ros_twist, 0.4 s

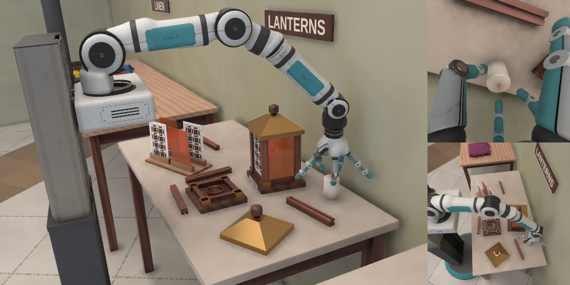R 735 -62 91, 6 13 -99, 40 90 14, 75, tips 0 -46 146, 113 -36 129, 27 37 146, -27 37 147, -113 -36 129. Base. Camera 14 -1200 730, 25 90 -36, 95 -30 -7

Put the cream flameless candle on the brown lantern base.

twist: {linear: {x: 0.004, y: 0.004, z: -0.064}, angular: {x: 0.00, y: 0.00, z: 0.00}}
gripper: {position: 0.045}
thumb: {thumb_x: 0.000, thumb_y: 0.036, thumb_z: 0.000}
index: {index_x: 0.000, index_y: 0.000, index_z: 0.000}
middle: {middle_x: -0.021, middle_y: -0.028, middle_z: 0.000}
ring: {ring_x: 0.021, ring_y: -0.025, ring_z: 0.001}
little: {little_x: 0.000, little_y: 0.000, little_z: 0.000}
cmd_vel: {linear: {x: 0.000, y: 0.000}, angular: {z: 0.000}}
